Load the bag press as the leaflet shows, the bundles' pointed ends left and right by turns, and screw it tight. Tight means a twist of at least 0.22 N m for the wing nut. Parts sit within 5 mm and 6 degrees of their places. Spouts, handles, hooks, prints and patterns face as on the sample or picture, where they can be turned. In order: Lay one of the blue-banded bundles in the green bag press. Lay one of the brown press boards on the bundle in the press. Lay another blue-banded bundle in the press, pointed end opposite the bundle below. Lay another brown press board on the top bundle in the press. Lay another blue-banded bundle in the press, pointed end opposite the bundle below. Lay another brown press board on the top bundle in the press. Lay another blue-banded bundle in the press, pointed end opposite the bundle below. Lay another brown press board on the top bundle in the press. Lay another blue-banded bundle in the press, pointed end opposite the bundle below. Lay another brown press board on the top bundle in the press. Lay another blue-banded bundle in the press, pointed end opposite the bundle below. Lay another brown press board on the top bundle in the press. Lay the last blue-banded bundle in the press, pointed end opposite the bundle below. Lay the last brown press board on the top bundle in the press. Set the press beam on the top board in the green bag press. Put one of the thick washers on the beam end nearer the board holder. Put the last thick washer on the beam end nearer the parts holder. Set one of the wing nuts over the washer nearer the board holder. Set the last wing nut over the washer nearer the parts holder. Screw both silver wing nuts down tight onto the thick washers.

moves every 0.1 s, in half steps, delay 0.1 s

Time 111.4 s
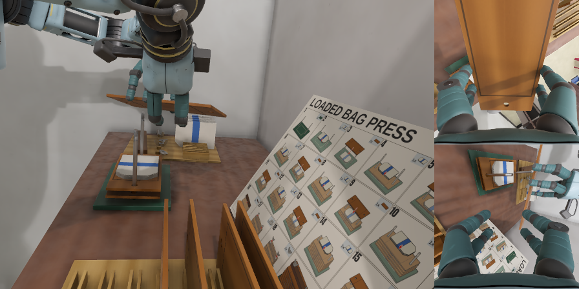C516 R482520373496569573493427568050t519467631i519533631m481533631r481467631e423483287 L467529425493596472462471412106t519560631i519438631m481438631r481561631e425496499

R468484384446488496500 L478498532511550488500
R469484386446488496500 L479498534511550488500
R472486398451488496500 L479498534511548488500
R476488417455488497500 L479498534512548490500i500524504r500478503
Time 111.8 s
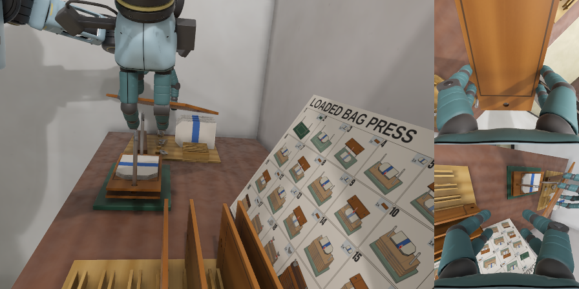C516 R478518354494586550487449585050t519467631i519533631m481533631r481467631e417479283 L463529430492598480437479425106t519560631i519438631m481438631r481561631e424495501

R483492445466492500500 L479500534512548490500
R490496469479494500500 L477502534512550490500
R495498489 L477508532512550490500
L477516532512550490500
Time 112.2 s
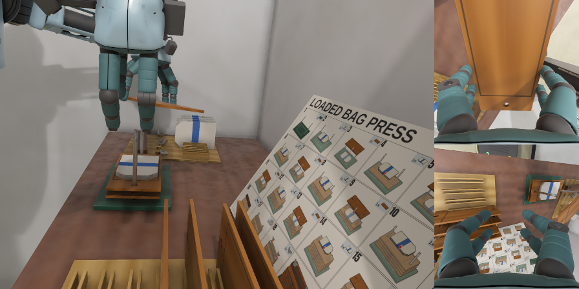C516 R476518346493592537483462591050t519467631i519533631m481533631r481467631e417478283 L460529436494599488418488444106t519560631i519438631m481438631r481561631e422494504

L478522532512548490500
L482528529511548488500
L484530522511548488500
L488532514510546491500
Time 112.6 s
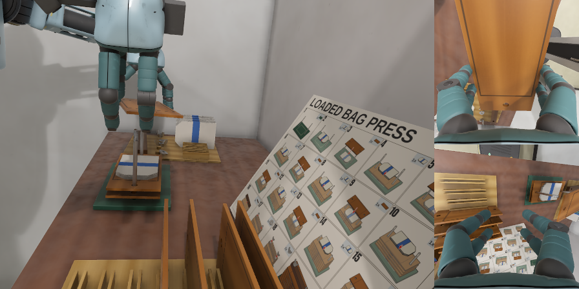C516 R476517346493593537483462591050t519467631i519533631m481533631r481467631e417478283 L458534441498600496405497468106t519560631i519438631m481438631r481561631e419495507

L492528509508536493500
L495520504505522496500
L497512503
L498506501
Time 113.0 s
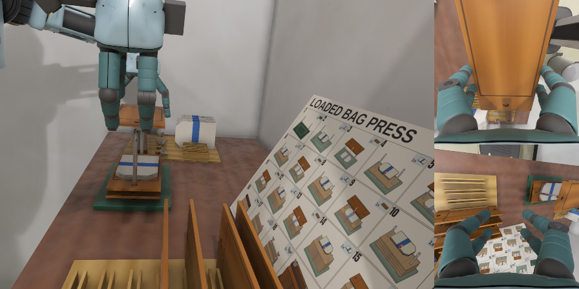C516 R476518346493593537483462591050t519467631i519533631m481533631r481467631e417478283 L457538442500600499401500484106t519560631i519438631m481438631r481561631e419495507

hold
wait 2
L496498501
L496500501502500499500
L494504502
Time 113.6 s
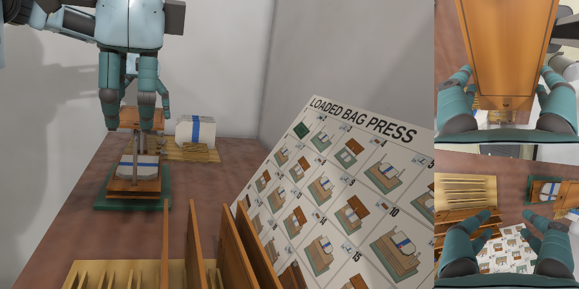C516 R476518346493593537483462591050t519467631i519533631m481533631r481467631e417478283 L457538442500600500401500484106t519560631i519438631m481438631r481561631e419496507

L496510501m500526504r500479503
L496518501
L498526501
L498546501
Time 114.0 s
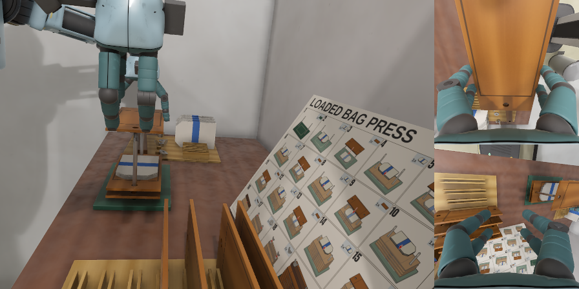C516 R476518346493593537483462591050t519467631i519533631m481533631r481467631e417478283 L457541442500600501401500484106t519560631i519438631m481438631r481561631e418497507

L498566501
L496588501
L496600501
L496600501499502498500
